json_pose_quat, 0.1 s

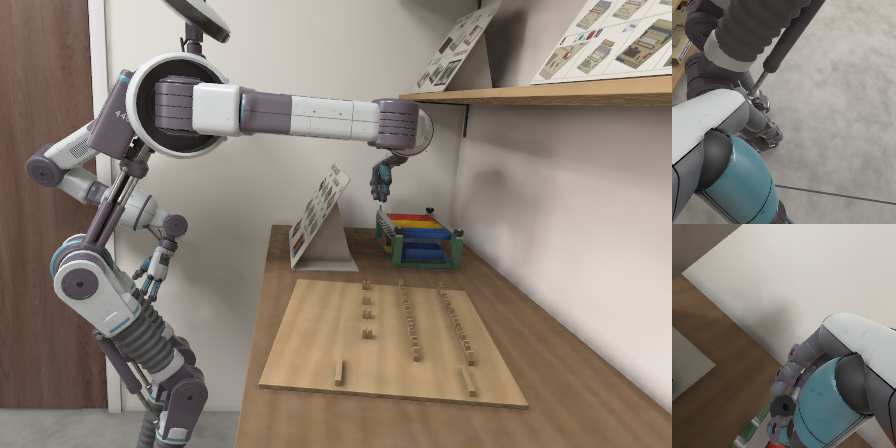R 777 85 983, -1 0 -100, 10 99 0, 20, tips 21 38 153, 33 77 154, 9 79 155. L -4 355 619, -53 33 -78, -1 92 40, 119, tips 21 14 152, 30 -130 154, 6 -130 154. Base. Camera -115 -1417 1280, 42 88 -23, 91 -42 6
{"right": {"position": [0.777, 0.085, 0.983], "rotation": [0.006, -0.050, -0.999, 0.001], "gripper": 0.020, "thumb": [0.021, 0.038, 0.153], "index": [0.033, 0.077, 0.154], "middle": [0.009, 0.079, 0.155]}, "left": {"position": [-0.004, 0.355, 0.619], "rotation": [0.268, 0.061, -0.942, -0.193], "gripper": 0.119, "thumb": [0.021, 0.014, 0.152], "index": [0.030, -0.130, 0.154], "middle": [0.006, -0.130, 0.154]}, "base": [0.000, 0.000, 0.000]}

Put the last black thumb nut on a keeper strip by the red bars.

{"right": {"position": [0.794, 0.113, 0.972], "rotation": [0.000, -0.047, -0.999, 0.000], "gripper": 0.005, "thumb": [0.022, 0.052, 0.149], "index": [0.033, 0.071, 0.152], "middle": [0.009, 0.071, 0.152]}, "left": {"rotation": [0.268, 0.061, -0.942, -0.192]}}
